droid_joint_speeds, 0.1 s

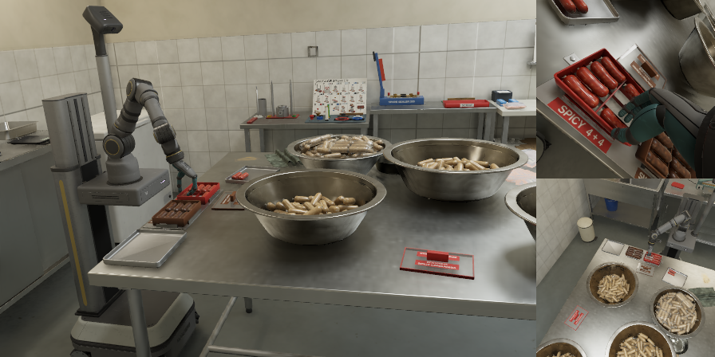R joints 1 28 -42 100 41 50 -62, 441 -224 901, -30 0 -96, 96 1 -30, 22, tips 12 22 105, 18 56 106, 3 56 105. Torso joints 494. Base. Camera 1143 -1673 1433, -25 92 -30, 97 24 -6

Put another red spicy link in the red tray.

[0.00, 0.00, 0.00, 0.00, 0.00, 0.00, 0.00, 0.69, 0.000, 0.000, 0.000, 0.000, 0.000, 0.000, 0.000, 0.000, 0.000, 0.000, 0.000, 0.000, 0.00]
